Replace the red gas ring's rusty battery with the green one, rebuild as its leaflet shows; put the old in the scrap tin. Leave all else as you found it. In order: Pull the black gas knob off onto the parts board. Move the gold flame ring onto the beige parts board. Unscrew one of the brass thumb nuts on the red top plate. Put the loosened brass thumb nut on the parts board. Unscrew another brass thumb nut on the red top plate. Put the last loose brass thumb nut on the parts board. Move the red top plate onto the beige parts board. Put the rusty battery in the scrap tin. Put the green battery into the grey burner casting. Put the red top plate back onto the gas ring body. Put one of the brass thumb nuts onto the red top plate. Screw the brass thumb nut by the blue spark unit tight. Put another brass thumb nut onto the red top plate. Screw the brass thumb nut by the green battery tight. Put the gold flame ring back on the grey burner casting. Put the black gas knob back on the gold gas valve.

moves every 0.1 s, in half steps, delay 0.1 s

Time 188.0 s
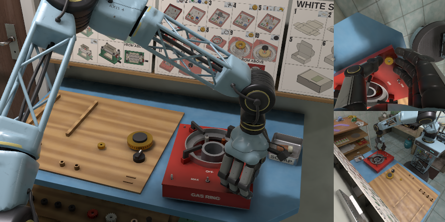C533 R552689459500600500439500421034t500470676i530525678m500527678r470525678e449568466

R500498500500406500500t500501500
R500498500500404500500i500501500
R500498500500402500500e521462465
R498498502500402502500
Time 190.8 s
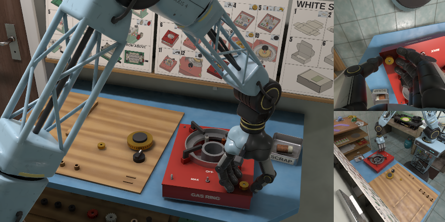C533 R552689459500600499405500532033t500471676i530527678m500527678r470527678e486538411

R500500502502392500500t500505500i500495500m500495500r500495500
R500498500500406500500i500495500m500495500r500495500
R500500500500444500500t500505500i500495500m500495500r500495500
Rt500505500i500496500m500495500r500496500
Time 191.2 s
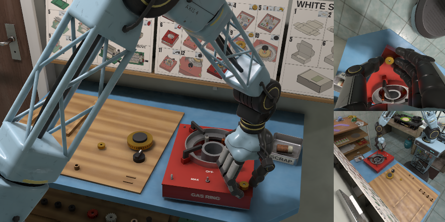C533 R552689459500600500405500470026t500474676i530523678m500524678r470523678e490539406

Rt500502500i500499500m500498500r500498500
R500500500500514502500t500505498i500498499m500497499r500498499
R500500498500552500500t500509496i500496498m500495498r500496498
R500500498500588500500t500510496m500494498
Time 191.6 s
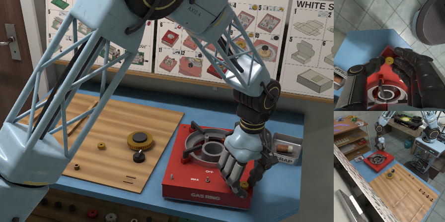C533 R552689459500600500407500464021t500477676i530520678m500521678r470519678e491539405

R498498500500606500500t500510497i500495499m500493498r500495499
R498500500500608500500
R498500498498608500500i500498500r500498500e468502543
R498500498498608500500i500499500m500492498r500499500
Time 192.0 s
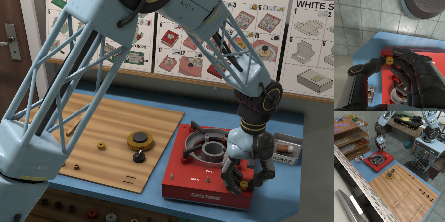C533 R553689459500600500404500530018t500479675i530515676m500521678r470514676e487538411

R496500501498608498500t500509497i500499500m500491497r500499500
R498500500498608498500
R498500500500608498500t500508497
R498500500500608500500t500507498m500492498
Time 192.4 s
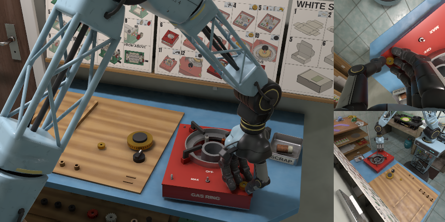C533 R552689459500600500451500587018t500480675i530514676m500521678r470513676e480539419

R498500500500608500500t500505498i500501500m500493498r500501500e470510543
R498500502498604500500t500504499i500502501
R498500502498602500500t500503499m500494498r500502501
R498500500498602498500m500493498
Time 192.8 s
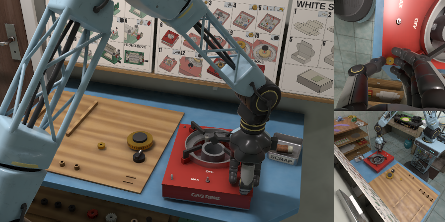C533 R552689459500600500524500597019t500480675i530514676m500522678r470514676e475541427

R500500500500604498500
R498500500500604498500i500501500m500494498r500501500
R500500500500602500500t500503499e470520547
R500500500498602500500t500502499i500501500r500501500
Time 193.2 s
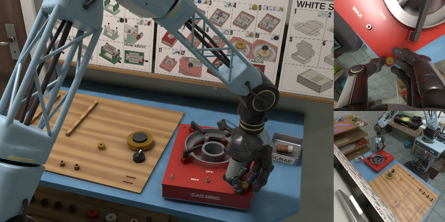C533 R552689459500600500587500548019t500479675i530516677m500522678r470515677e467544437

R500500500498602500500t500503499m500493498
R500500500500602498500t500505499r500499500
R500500500500602498500t500506498i500499500m500492498
R500500500498602500500t500507498
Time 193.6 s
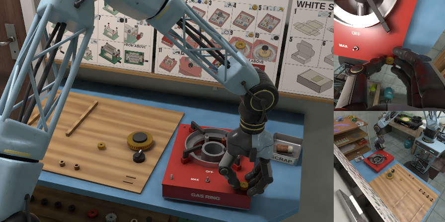C533 R552689459500600500598500479019t500479676i530516677m500521678r470515677e462549445

R500500500498602500500t500505498m500493498e472534546
R500500498500600500500t500504499
R500500498500600498500t500502499i500501500m500495498r500501500
R502502498500598498500t500501500r500502501e474538544
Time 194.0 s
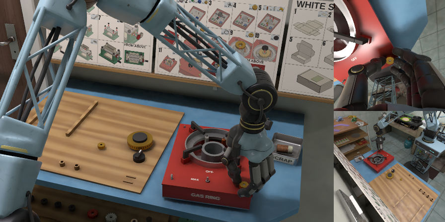C533 R552689459500600500567500425019t500479675i530515677m500522679r470515677e458554452

R500502500498598500500i500502501m500496499
R500502500498598500500t500504499i500501500m500495499
R502502498500598500500t500505499i500499500r500499500
R502500498500598498500i500499500e477542538
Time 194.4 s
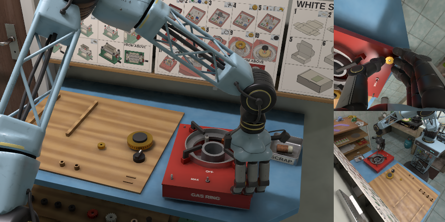C533 R552689459500600500503500400020t500478676i530517678m500521678r470516678e453561460

R500500498500596498500t500504499r500500499
R500502500498588500500t500503499i500501500m500497499r500501500
R502502498500558500500t500501500m500499500r500501500
R502502498t500499500m500501500
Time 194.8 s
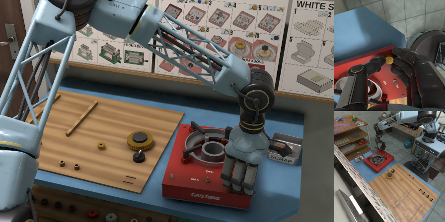C533 R552689459500600500436500423020t500478676i530516677m500521679r470516677e448570468

Rr500501500
Rt500499500i500501500m500501500
Rt500499500i500502500m500501500r500502501
Rt500497500i500504500m500503500r500504501
Rt500493499i500508500m500506499r500509500
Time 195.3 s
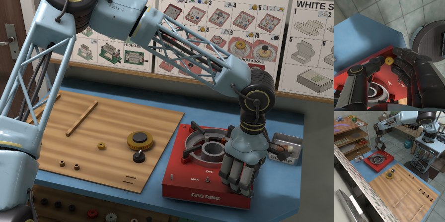C533 R552689459500600500433500426023t500476677i530518677m500522679r470517678e448570468

Rt500492499i500508501r500509500
Rt500495499m500503500
R500500500500496500500t500499500m500501500
R500498500500468500500e503492494
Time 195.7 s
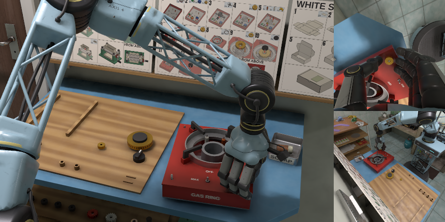C533 R552689459500600500433500426034t500469676i530525678m500527678r470526678e448570468

R500498500500432500500t500502500i500501500
R500498500500410502500
R500498500500404502500
R498498500500402500500e517462465
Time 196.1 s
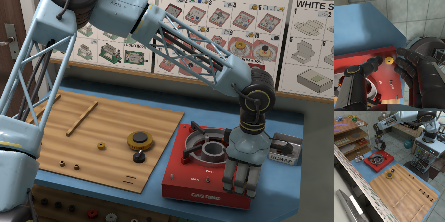C533 R552689459500600500466500406033t500470676i530527678m500527678r470527678e450566464

R498498500500402500500
R498498500500402500500
R500498500500402500500
R500498498500400500500e523464460
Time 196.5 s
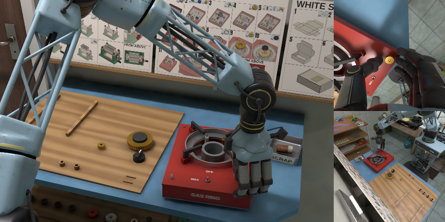C533 R552689459500600500542500409033t500471676i530527678m500527678r470527678e456556454

R498498498500398502500
R500500500500398502500
R500500500502398502500e526472458
R500498500502398500500
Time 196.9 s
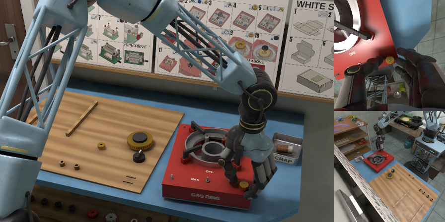C533 R552689459500600500591500459033t500471676i530527678m500527678r470527678e461550446

R498498498500398500500
R500498498500398500500
R500500500500400502500
R502500500500400502500
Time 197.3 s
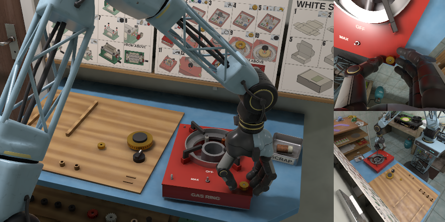C533 R552689459500600500598500522033t500471676i530527678m500527678r470527678e465546439

R502500500500398502500e527484462
R500500500502396502500
R500500500502394502500
R500500498500394500500
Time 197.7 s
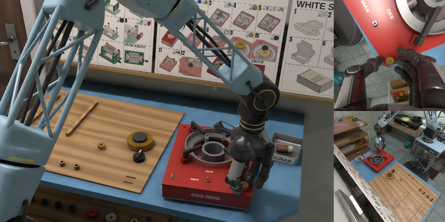C533 R552689459500600500559500581033t500471676i530527678m500527678r470527678e471542431

R502500498500394500500e526490466
R500500502500394502500
R500500500502394502500i500499500
R500500500502394502500t500504500i500496500m500496500r500496500
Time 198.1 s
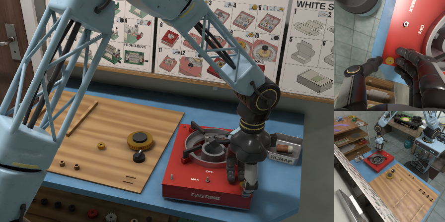C533 R552689459500600500488500599033t500471676i530527678m500527678r470527678e477540423

R500500500502394500500t500505500i500495500m500495500r500495500
R502498502500416500500i500495500r500495500
R500500500500456500500t500505500i500495500m500495500r500495500
Rt500501500i500499500m500499500r500499500
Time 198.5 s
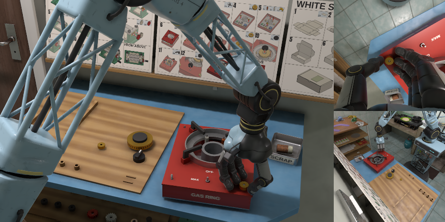C533 R552689459500600500426500567025t500474676i530523678m500523678r470523678e483539416

Rt500504499i500498499m500498499r500498499
R500500500500524500500t500507498i500496499m500496499r500496499
R500500498500564500500t500512496i500494498m500494498r500494498e480502527
R500500500500594500500t500510496
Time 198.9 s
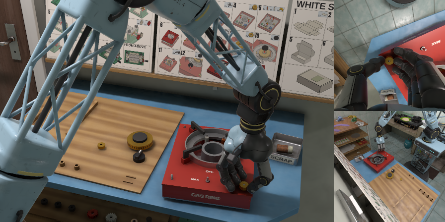C533 R552689459500600500426500567021t500477675i530519678m500521678r470520677e483539416

R498498500500606500500t500509497i500496499m500492498r500496499
R498498500498608500500t500509497
R498500500498606498500
R498500502498606498500i500499500m500490497
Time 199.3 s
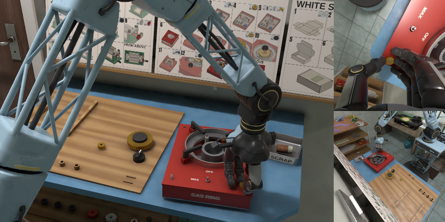C533 R552689458500600500487500599018t500480675i530514676m500522678r470514676e478540423

R500500500500606498500i500499500r500499500e468512543
R500500500500606500500
R500500500500606500500
R500500500498606500500t500507498
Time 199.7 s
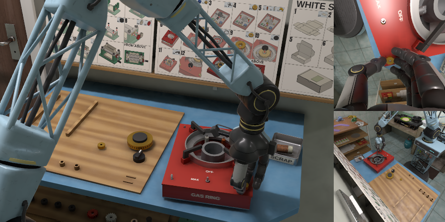C533 R552689459500600500558500582018t500480675i530513676m500522678r470513676e471542431

R500500500498606498500t500506498r500501500
R500500500498606498500i500501501m500491498e467524549
R500500500500604498500t500505499m500493499r500501501
R500500500500602500500t500504499m500493498r500501501
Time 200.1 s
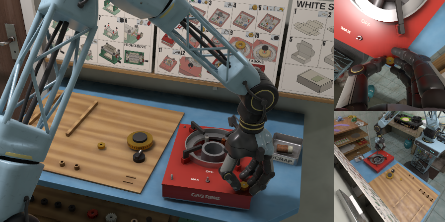C533 R552689459500600500598500521018t500480675i530513676m500522678r470514676e466546440

R500500498500602500500t500503499i500501500r500501501
R502502498498602500500t500502499i500502500m500494498r500502500e472532546
R500502498498602498500t500501500r500502501
R500502500498602498500t500501500m500495499
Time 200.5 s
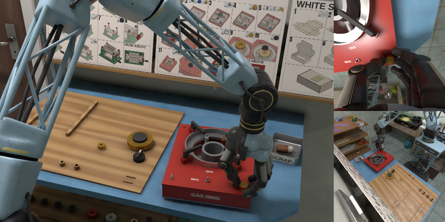C533 R552689459500600500587500451019t500479675i530515677m500522679r470515677e460551448

R500502498500600500500t500503499m500494498r500501500e474536544
R500502500500598500500t500504499r500499500
R500502500500598498500
R500502498498598498500
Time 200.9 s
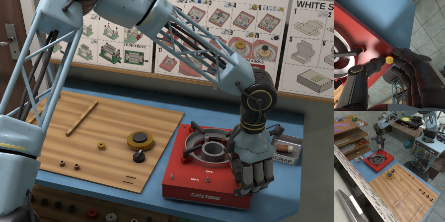C533 R552689459500600500526500403020t500478676i530516677m500521678r470516677e453560459

R500502498498596500500e479544539
R502502498498596500500
R504502497500596500500r500501500
R502502498500580500500t500504499m500496499
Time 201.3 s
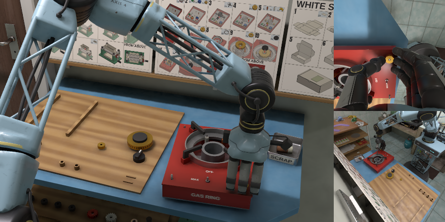C533 R552689459500600500459500409019t500478676i530516677m500521678r470516678e449568466

R500502498500544500500
Rt500503499
hold
hold
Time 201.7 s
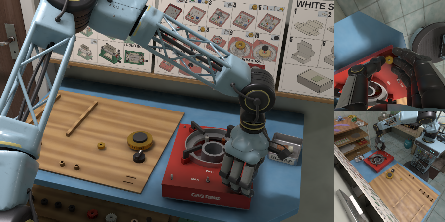C533 R552689459500600500435500424020t500478676i530516677m500521678r470516678e448570467

Rt500502499m500498499
Rt500501500m500499500
Rt500499500i500501500m500501500
R500498500r500501500
R500480500t500499500i500502500m500502500r500502500e492498501
R498458502500498500500t500501500i500501500m500500499r500501500
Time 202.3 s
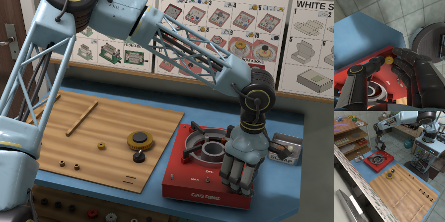C533 R552689459500600500435500424022t500476676i530517677m500522678r470517678e448570467

R481440511500482500500t500498500i500504500m500503500r500504500
R459436524500460500500t500494499i500508500m500506500r500508500
R429456542500430500500t500493499i500510500m500507500r500510500
R407480556500406500500t500495500i500508501e430440459
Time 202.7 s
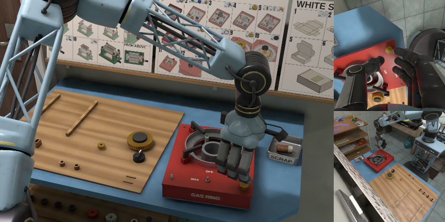C533 R547677462500600501451501413029t500473676i530522677m500525678r470522678e442563464

R394498563498392500500t500497500m500502500e431444457
R392500564498390502500e439444452
R392500564500390502500e448446449
R394498563500390502500
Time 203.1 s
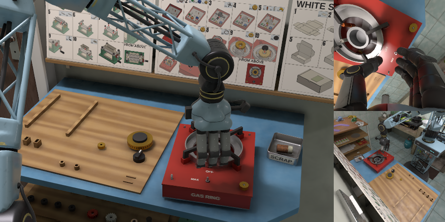C533 R525676474500600500523500403036t500469676i530528678m500529678r470528678e429551455

R392498564500390502500
R392500564500390502500
R394500563500390502500
R392500564500390502500e476472461
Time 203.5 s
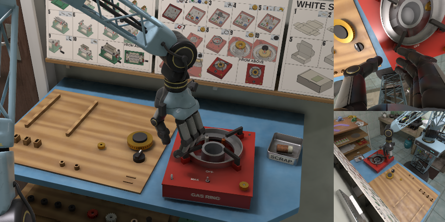C533 R504676487500600500585500447036t500469676i530528678m500529678r470528678e421541444

R392498564500392502500e479478467
R392500564500392502500e486482472
R394500563500390502500e491484477
R394500563500390502500e494488483
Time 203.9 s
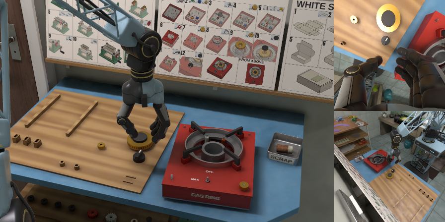C533 R479676502501600500595500532036t500469676i530528678m500529678r470528678e416536436

R392500564500392502500e494492489
R394500561500392502500e495496495
R399506559500390502500e500502502
R411518553500396502500e504508512
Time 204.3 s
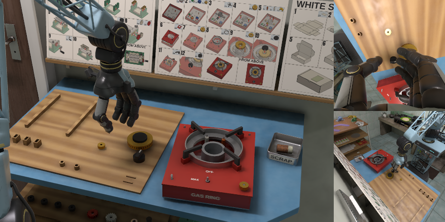C533 R460676513501600500554500584036t500469676i530528678m500529678r470528678e415535435

R437552537500432502500e502524532
R463580521500470502500e499536549
R487586508e501536548
R498566502e505528536
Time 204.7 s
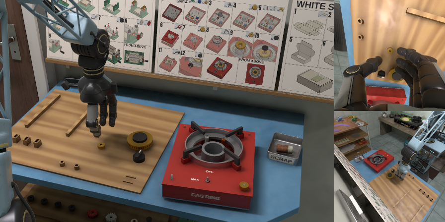C533 R448688520501600499515501599036t500469676i530528678m500529678r470528678e415540440

R502534498502502502500e504514518
hold
hold
hold
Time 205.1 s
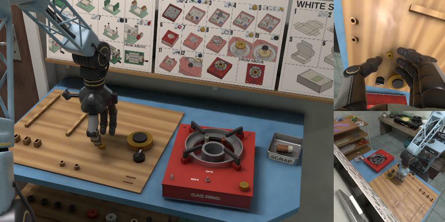C533 R448694520500600500515500599036t500469676i530528678m500529678r470528678e415543445

R502500500
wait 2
R500500500
hold
R500510500
R500528500
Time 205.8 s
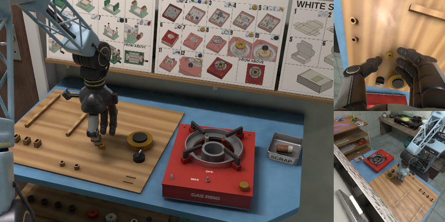C533 R448694520500600500515500599036t500469676i530528678m500529678r470528678e415543445

R500542498
R500544498
R500532498t500503500i500496500m500497500r500497500
R500516500t500507500i500493500m500493500r500494500
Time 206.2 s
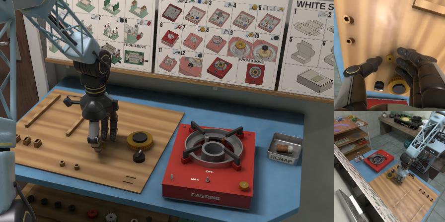C533 R448701520500600500515500599036t500469676i530528678m500529678r470528678e416547449

Rt500510500i500490500m500490500r500491500
Rt500501500i500499500m500499500r500500501
Rt500504499i500498500m500498500r500498500
Rt500508498i500496499m500496499r500496499
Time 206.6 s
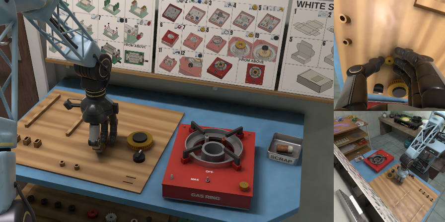C533 R448703520500600500515500599022t500476676i530521678m500522678r470522678e416547450

Rt500510497i500495499r500495499
Rm500495499
Ri500497499m500494498r500497499
Rm500493498
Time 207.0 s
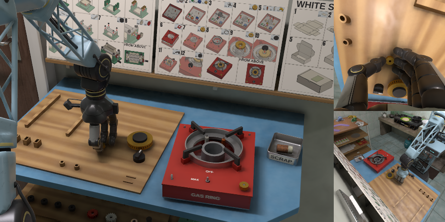C533 R448703520500600500515500599019t500480675i530517677m500522678r470518677e416548450

hold
R500498500i500499500
R500480500
R502456500
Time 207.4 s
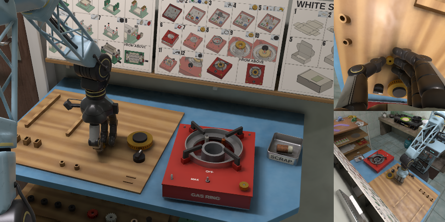C533 R448703520500600500515500599019t500480675i530516677m500522678r470517677e416547450

R502422500
R502398498500498500500
R511394490500486500500
R525406476498472500500e516454439
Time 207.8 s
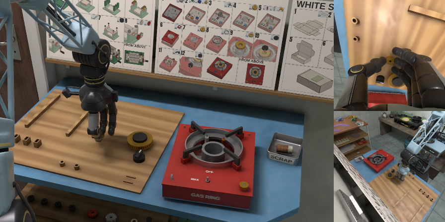C533 R448689520500600500515500599019t500480675i530515677m500522678r470517677e416541442

R545442461498448500500e531464451
R556474452498428500500
R563496443498418500500
R565498442500418500500
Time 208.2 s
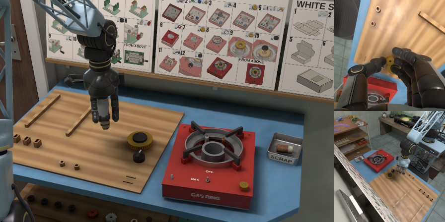C533 R457676511500600500474500597019t500480675i530515677m500522678r470517677e425531430

R564498440500420500500
R565500442498420500500
R565500444498420500500
R563500443498420502500
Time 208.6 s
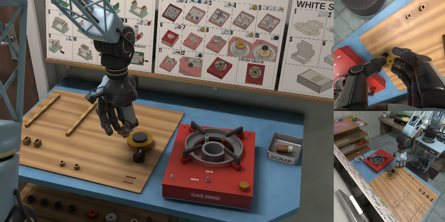C533 R470676500500600500426500567019t500480675i530515677m500522678r470517677e436528423

R563498443500422502500e542488466
R563500443500424500500
R561500445500424500500
R561498445500422500500
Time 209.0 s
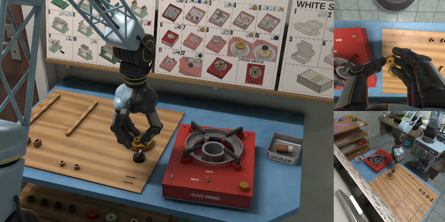C533 R482676489500600500403500525019t500480675i530515677m500522678r470517677e443526417

R563500445500422500500
R561500445500424500500
R559500445500424500500
R558500449500428500500
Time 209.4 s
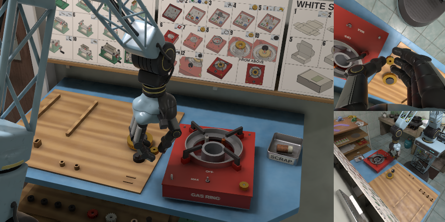C533 R494676478500600500404500471019t500480675i530515677m500522678r470517677e451524410

R541512462498446500500
R525522476498468500500
R509520491500486500500
hold
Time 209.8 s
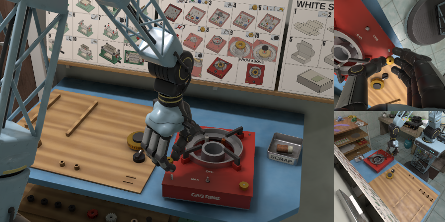C533 R503679470500600500423499436019t500480675i530515677m500522678r470517677e458525407

Rt500504499m500492497
hold
hold
hold
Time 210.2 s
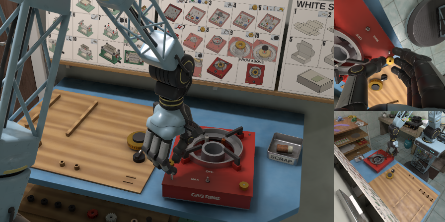C533 R503680470500600500424500435019t500480675i530515677m500522678r470517677e458525407

R502510498
R506522497
R505528495
R505526495e521508509
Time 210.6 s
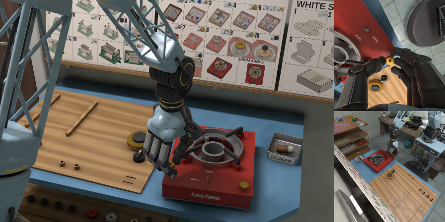C533 R504682470500600500423500436019t500480675i530515677m500522678r470517677e460526409

R501516496e516504502
R502506500
hold
hold
